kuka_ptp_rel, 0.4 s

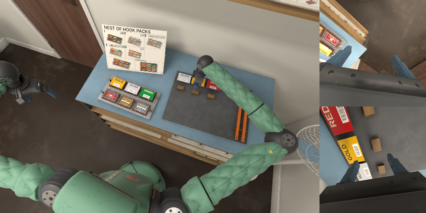R joints 107 54 -104 102 100 -87 -34, 779 -312 101, 0 0 -100, -99 15 0, 76. L joints 127 87 -90 130 116 -115 69, 445 470 291, 0 0 -100, -34 94 0, 110. Torso joints 465. Base. Camera 214 -148 1000, 37 5 -93, 17 -99 2

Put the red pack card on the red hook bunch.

R: PTP_REL {A1 -0.43, A2 3.03, A3 -0.92, A4 -7.05, A5 -1.23, A6 -0.29, A7 -10.73}
L: PTP_REL {A1 0.01, A2 0.00, A3 0.01, A4 -0.05, A5 0.01, A6 -0.03, A7 -0.04}
